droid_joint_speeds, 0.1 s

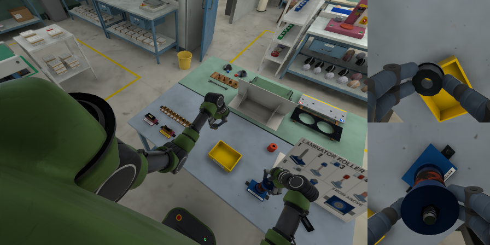R joints 5 -1 101 29 -72 131, 511 -208 995, 0 0 -100, -74 -67 0, 40, tips 0 -29 144, 12 27 146, -12 29 146. L joints -1 24 80 24 -78 137, 647 179 1061, -7 6 -100, 71 -69 -9, 25, tips 0 22 145, 12 -20 147, -12 -21 146. Torso joints 832. Base. Camera 95 42 1828, 48 33 -81, 56 -83 0

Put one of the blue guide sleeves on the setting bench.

[0.00, 0.00, 0.01, 0.00, 0.00, 0.00, 0.81, 0.000, -0.011, 0.011, 0.000, 0.005, 0.014, 0.000, 0.000, 0.000, 0.00, 0.00, 0.01, 0.00, 0.00, 0.00, 0.92, 0.000, 0.000, 0.000, 0.000, 0.000, 0.000, 0.000, 0.000, 0.000, 0.000, 0.000, 0.000, 0.00]
